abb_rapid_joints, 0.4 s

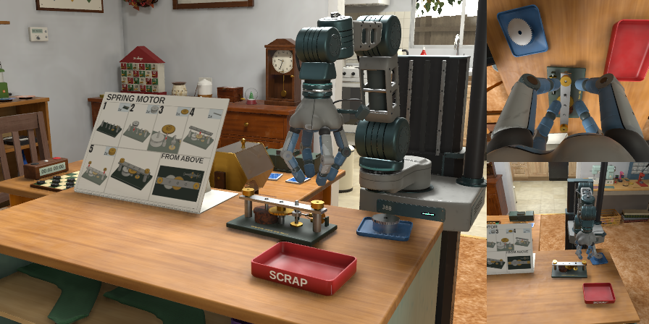R joints 8 -3 7 93 0 80 41, 580 -55 142, 0 0 -100, 69 -72 0, 44, tips 0 -31 158, 32 0 158, 0 32 158, -32 0 158. Torso joints 511. Base. Camera 1602 385 423, -84 -50 -23, -51 86 -1
MoveAbsJ [8.0,-3.0,7.3,93.0,0.2,79.9,41.0], vmax, fine, tool0;
g_MoveTo 43.9;
Set_thumb [0.0,-31.3,157.7];
Set_index [31.6,0.0,157.6];
Set_middle [0.0,31.6,157.6];
Set_ring [-31.5,0.0,157.6];
Set_torso [511.4];
Set_base [0.0,0.0,0.0];

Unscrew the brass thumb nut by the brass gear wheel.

MoveAbsJ [3.3,4.0,7.1,95.3,-0.2,77.7,70.5], vmax, fine, tool0;
g_MoveTo 44.0;
Set_thumb [0.0,-31.5,157.8];
Set_index [31.5,0.0,157.9];
Set_middle [0.0,31.5,157.9];
Set_ring [-31.5,0.0,157.9];
